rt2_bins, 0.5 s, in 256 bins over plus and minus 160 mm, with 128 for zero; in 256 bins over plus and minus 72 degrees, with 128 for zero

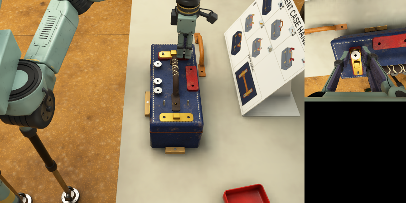R 677 215 965, 0 0 -100, -22 -98 0, 33. Base. Camera 521 -524 1639, 4 62 -78, 100 -8 -1

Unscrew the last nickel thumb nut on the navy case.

0 128 128 128 128 128 128 233 128 128 128
